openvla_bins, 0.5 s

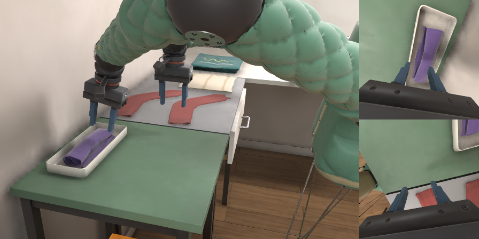R -20 -57 1066, -2 92 39, -96 -14 26, 60. L -220 12 942, -22 87 43, -94 -30 14, 46. Base. Camera 1283, 2 -92 -40

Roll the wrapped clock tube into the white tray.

128 128 128 128 128 128 138 173 102 104 123 134 112 106 128 128 128
